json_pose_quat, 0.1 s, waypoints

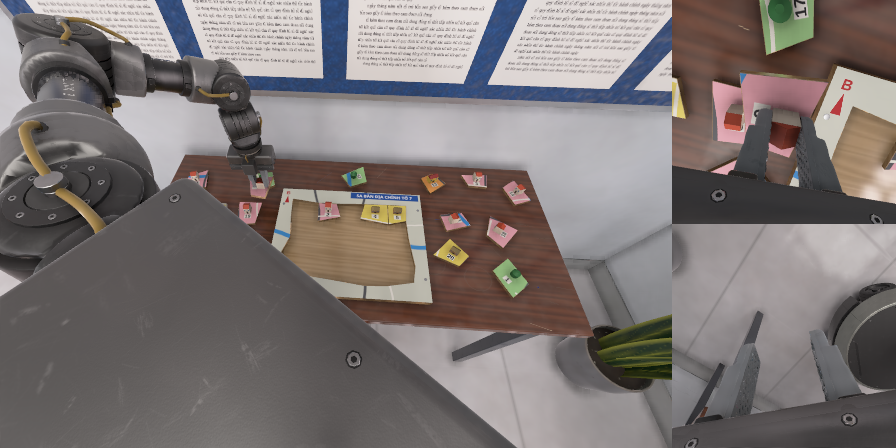R 400 -498 882, 1 0 -100, -100 6 -1, 44. L 374 556 858, 0 0 -100, 63 -78 0, 21. Base. Head 40 57. Camera 103 45 1469, 41 35 -84, 64 -77 0
{"right": {"position": [0.400, -0.498, 0.882], "rotation": [0.002, -0.686, 0.727, -0.001], "gripper": 0.044}, "left": {"position": [0.374, 0.556, 0.858], "rotation": [0.002, -0.943, -0.334, -0.001], "gripper": 0.021}, "base": [0.000, 0.000, 0.000], "head": [0.699, 0.999]}

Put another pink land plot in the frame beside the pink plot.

{"right": {"position": [0.399, -0.497, 0.882], "rotation": [0.003, -0.687, 0.726, -0.003]}, "left": {"position": [0.379, 0.438, 0.856], "rotation": [0.003, -0.597, -0.802, 0.001], "gripper": 0.014}, "base": [0.001, 0.000, 0.000], "head": [0.689, 0.997]}
